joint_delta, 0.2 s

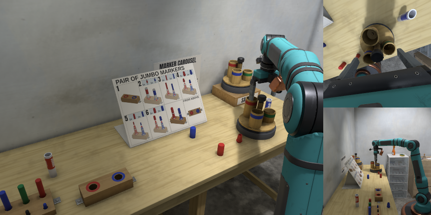R joints 46 11 84 0 85 147, 559 -509 982, 0 0 -100, -22 -97 0, 110. Camera -35 424 1483, 73 -48 -49, -55 -83 0

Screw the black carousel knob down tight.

R500501450500548500499
